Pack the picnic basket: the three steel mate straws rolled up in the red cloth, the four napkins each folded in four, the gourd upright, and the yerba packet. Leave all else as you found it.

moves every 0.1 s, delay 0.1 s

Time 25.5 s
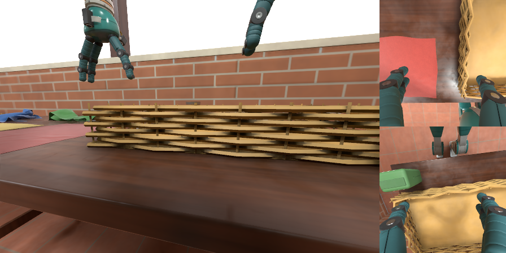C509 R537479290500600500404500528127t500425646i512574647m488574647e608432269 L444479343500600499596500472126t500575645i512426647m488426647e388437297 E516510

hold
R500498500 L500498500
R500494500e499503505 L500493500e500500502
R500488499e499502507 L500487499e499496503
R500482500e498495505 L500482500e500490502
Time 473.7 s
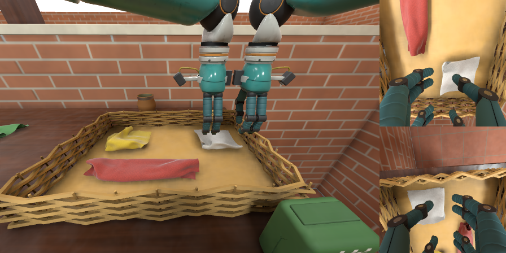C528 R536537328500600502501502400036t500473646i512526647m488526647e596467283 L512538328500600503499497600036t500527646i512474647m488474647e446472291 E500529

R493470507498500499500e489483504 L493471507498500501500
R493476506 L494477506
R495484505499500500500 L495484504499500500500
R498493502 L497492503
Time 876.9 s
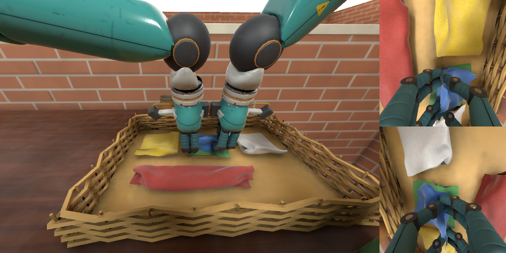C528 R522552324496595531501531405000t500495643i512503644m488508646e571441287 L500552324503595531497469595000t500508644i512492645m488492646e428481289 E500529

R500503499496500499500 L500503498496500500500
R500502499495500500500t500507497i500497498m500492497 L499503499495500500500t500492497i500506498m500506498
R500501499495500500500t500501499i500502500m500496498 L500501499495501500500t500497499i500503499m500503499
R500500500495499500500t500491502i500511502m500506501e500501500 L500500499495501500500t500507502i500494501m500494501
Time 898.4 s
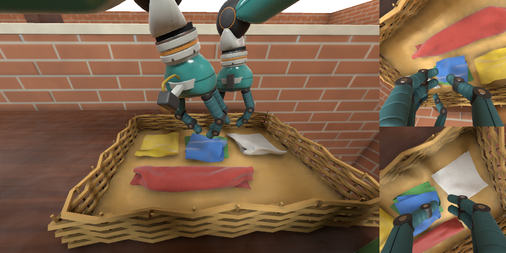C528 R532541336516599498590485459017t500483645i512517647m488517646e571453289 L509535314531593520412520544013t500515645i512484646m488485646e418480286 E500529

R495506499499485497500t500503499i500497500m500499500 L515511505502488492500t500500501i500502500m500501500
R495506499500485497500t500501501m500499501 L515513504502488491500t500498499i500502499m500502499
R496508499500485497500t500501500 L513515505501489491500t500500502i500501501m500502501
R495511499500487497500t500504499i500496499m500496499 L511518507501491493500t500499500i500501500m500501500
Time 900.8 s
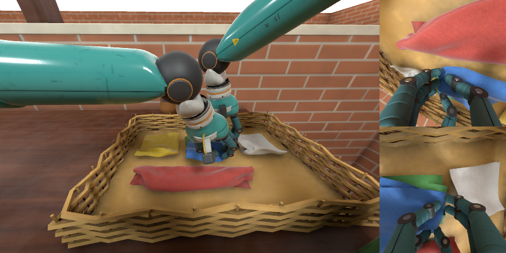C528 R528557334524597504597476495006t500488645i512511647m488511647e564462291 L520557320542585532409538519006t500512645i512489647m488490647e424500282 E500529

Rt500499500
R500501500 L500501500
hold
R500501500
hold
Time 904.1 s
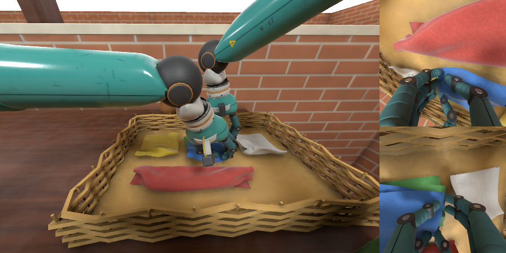C528 R528557338524597504597476495008t500487646i512511647m488511647e562464291 L520558320542585532409538519005t500511645i512489647m488489647e424501282 E500529

R500502505 L500502500
R500502505t500498501 L500502500
R500502506
R501502505 Lt500504501
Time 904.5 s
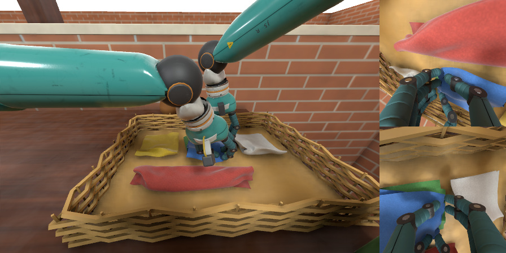C528 R528557340524597504597476495007t500487646i512511647m488511647e561465291 L520558320542585532409538519005t500512646i512489647m488489647e424501282 E500529

R501502504t500498501
L500502499
Rt500498501
Rt500498501 L500502500
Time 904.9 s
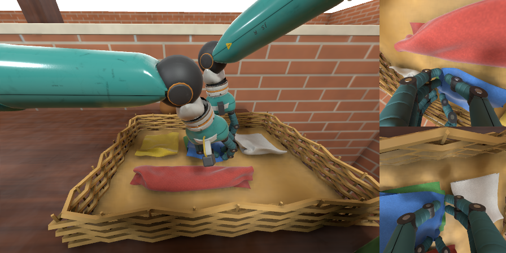C528 R528558341524597504597476495007t500487646i512511647m488511647e561466291 L521558320542585532409538519006t500512646i512489647m488489647e424501282 E500529

Lt500503500
hold
Rt500498501
hold
R501499501 L500498500
R501491501 L500490500
R502481501t500495501i500503500m500504500 L499480500t500506501i500497500m500496500
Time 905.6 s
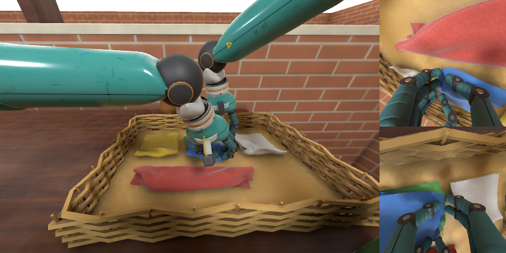C528 R528557341524597504597476495007t500487646i512511647m488511647e561465291 L521557320542585532409538519008t500514645i512489647m488489647e424501282 E500529

R506470500t500497500 L496471498t500502500
R511466498500502500500t500496499i500506499m500506500 L493466498500499501500t500504500i500493500m500493500
R517466497499505502500t500497499 L490466499501498504500i500494500m500494500
R521469496499508504500t500496499i500505500m500505500 L486468501502497506500t500504500i500494500m500494500
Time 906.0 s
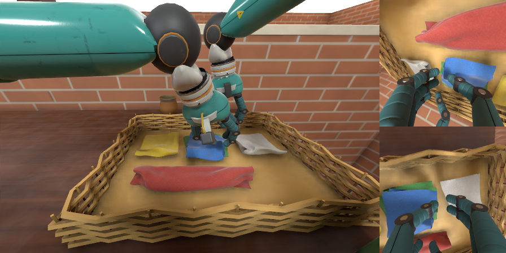C528 R532544341524597504597476493016t500483646i512515646m488516647e565457290 L518544319541585533409537518017t500518646i512484647m488484647e422495284 E500529

R525472494499511506500t500496500i500505500m500505500 L482470503503495508500t500506500i500493500m500493500
R527474492499512506500t500494500i500506500m500506500 L478472506503494509500
R528476490499512506500t500495500i500506500m500506500 L476475507503495508500t500508500i500492500m500492500
R529477489500512506500t500495500i500506500m500506500 L473477508503495508500t500505500i500495500m500495500
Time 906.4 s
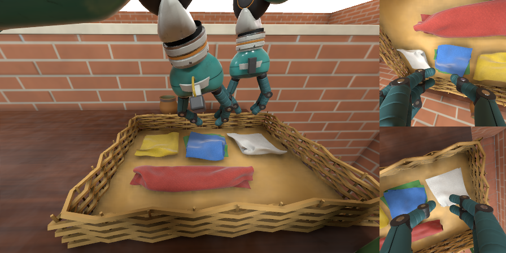C528 R543531338516599500596484478028t500477646i512521646m488522647e579448287 L509531321528588539404525513030t500524646i512477647m488477647e420484286 E500529

R529478488499512506500t500495500i500506500m500505500 L473479508503495509500t500509500i500491500m500491500
R528478487499513506500t500494500i500506500m500506500 L475480510504495509500t500505500i500495500m500495500
R527479486500514504500t500495500i500505500m500505500e529484480 L477482511505496507500t500509500i500491500m500491500
R525479485501516503500t500495500i500505500m500506500e525484479 L477484512506498505500t500504500i500495500m500495500e488485498
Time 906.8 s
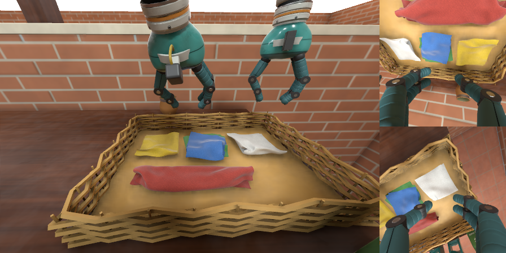C528 R555521332507600498591493459041t500470646i512529646m488528647e595442279 L498521325514588546401512507047t500533646i512469647m488469647e416475287 E500529

R523480484501516502500t500496500i500504500 L477486514507499504500t500509500i500490500m500491500
R522479483501516502500t500494500i500506500m500506500 L479486516508498504500t500505500i500495500m500495500
R522483482501516502500 L479490517507498505500t500509500i500490500m500491500
R520484483501515502500t500495500i500505500m500505500 L481490518507499504500t500505500i500495500m500495500
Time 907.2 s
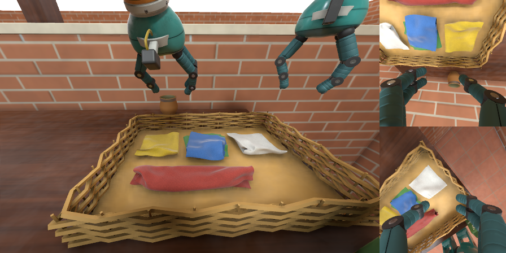C528 R565512325502600499578497438053t500464646i512534646m488534647e606435269 L488515332507583556400505505063t500541646i512461647m488461647e411470285 E500529

R515488486500512502500m500503500 L485493515506499503500t500507500i500493500m500492500
R509492491500508501500 L490497510503499502500m500495500
R504497496
hold
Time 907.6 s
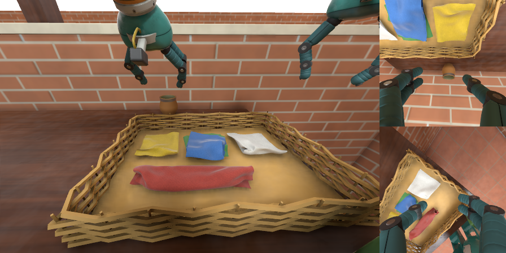C528 R571507320500600500567500426060t500461646i512538646m488538647e614433260 L482512338503579561400500504078t500548646i512453647m488453647e408468284 E500529

L500500500
R500500500
B502502499
B510507495
B521514490
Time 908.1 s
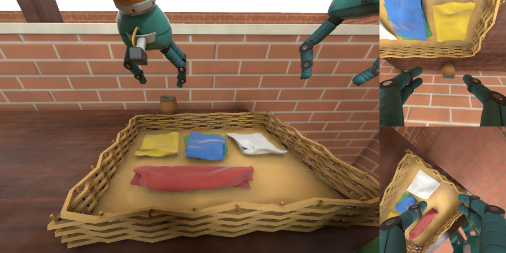C528 R571507319500600500567500426060t500461646i512538646m488538647e614433260 L482512338503579561400500504079t500549646i512453647m488453647e407468284 E500529

L498503504500500500500 B528519487
L498503504 B527519488
B518513492
hold
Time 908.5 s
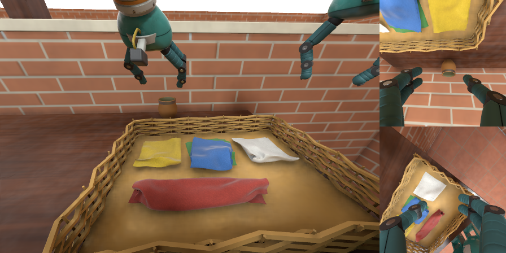C528 R571507319500600499568499426060t500461646i512538646m488538647e614433259 L482513338503579561400500504079t500549646i512453647m488452647e408468283 E500529

hold
hold
hold
hold
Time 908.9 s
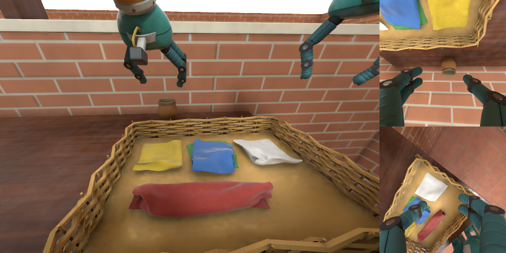C528 R571507320500600500568500426060t500461646i512538646m488538647e613433261 L482512338503579562400500504079t500549646i512453647m488452647e407468285 E500529

hold
hold
hold
hold
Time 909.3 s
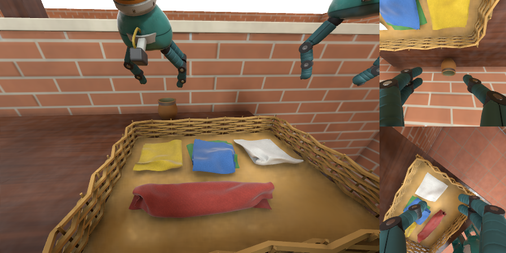C528 R571507319500600499568499426060t500461646i512538646m488538647e614433260 L482512338503579561400500504079t500549646i512453647m488452647e408468284 E500529

hold
L497501508t500503500i500497500m500497500
L494502516500499500500t500504500i500496500m500496500
L491504524t500507500i500493500m500493500
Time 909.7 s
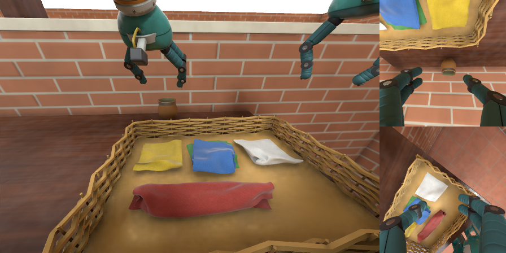C528 R571507319500600499568499426060t500461646i512538646m488538647e614433260 L481512339503579561400500504080t500549646i512452647m488452647e408468284 E500529

L489507531499499500500t500503500i500496500m500497500
L489509534499498500500t500509500i500491500m500491500
L492511534499498500500t500503500i500497500m500497500
L495512534t500511499i500490499m500490499
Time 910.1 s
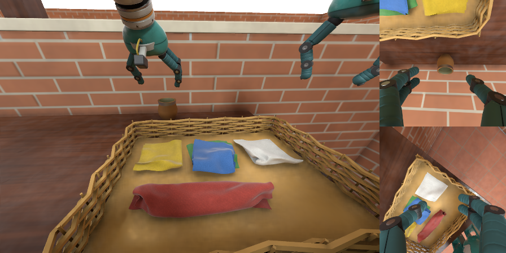C528 R571507319500600499568499426060t500461646i512538646m488538647e614433260 L477515352501580560400500502094t500556646i512445647m488445647e409469284 E500529

L497513534500499500500t500503499i500497499m500497499
L499516533t500511500i500490500m500490500
L500519532t500501500i500498500m500498500
L500520530t500508500i500492500m500491500
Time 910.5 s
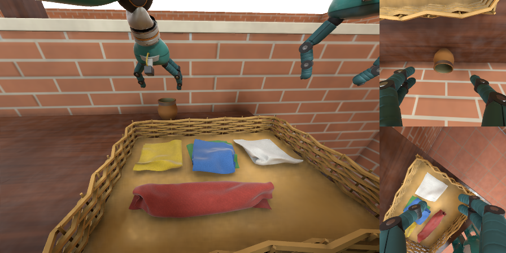C528 R571507319500600499568499426060t500461646i512538646m488538647e614433260 L475521367500580559400500500111t500565646i512437647m488437647e416473287 E500529

L500520528t500502500i500498500m500498500
L500518523t500506500i500492500m500492500
L500513516t500505500m500495500
L500506508
